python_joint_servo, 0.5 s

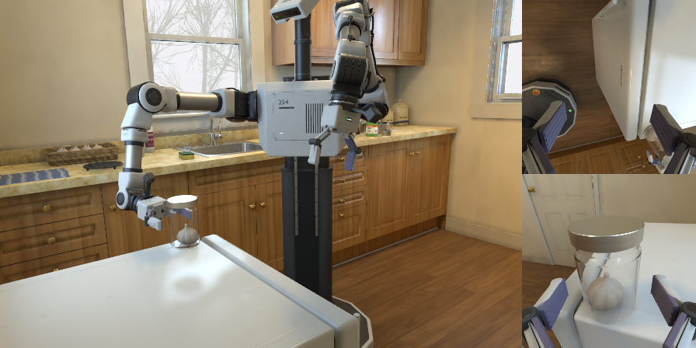R joints 103 34 88 81 -77 14, 593 -296 912, 47 87 -12, 88 -48 0, 96. L joints 138 -13 85 27 -42 -147, 653 111 1070, 19 -17 -97, 63 -73 26, 96. Torso joints 683. Camera 1520 119 1234, -96 -19 -20, -19 98 -3
right.servo_j([1.804, 0.601, 1.530, 1.422, -1.348, 0.248])
right.gripper.move(0.096)
left.servo_j([2.410, -0.230, 1.479, 0.463, -0.737, -2.564])
left.gripper.move(0.096)
torso.move(0.683)

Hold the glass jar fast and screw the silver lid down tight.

right.servo_j([2.159, 0.860, 1.680, 0.987, -0.954, 0.498])
left.servo_j([2.405, -0.228, 1.473, 0.459, -0.738, -2.562])
